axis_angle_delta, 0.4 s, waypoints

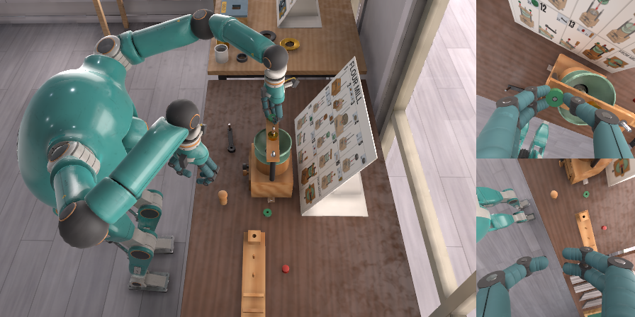R 386 -252 346, 0 0 -100, 96 -30 0, 19, tips 0 -19 129, 12 17 131, -12 17 130. L 597 69 242, 0 -1 -100, 39 -92 1, 18, tips 0 18 145, 12 -16 146, -12 -17 146. Base. Camera 549 -874 1221, -5 62 -79, 100 3 -3

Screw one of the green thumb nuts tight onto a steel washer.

right position: -0.1 0.0 0.0; thumb: 0.0 0.0 0.0; index: 0.0 0.0 0.0; middle: 0.0 0.0 0.0
left position: -0.3 0.0 0.1; rotation: 0.00 -0.01 -1.00 52.1; gripper: 0.3; thumb: 0.0 -1.9 -0.8; index: 0.0 1.4 -0.5; middle: 0.0 1.5 -0.6
base: 0.0 0.0 0.0
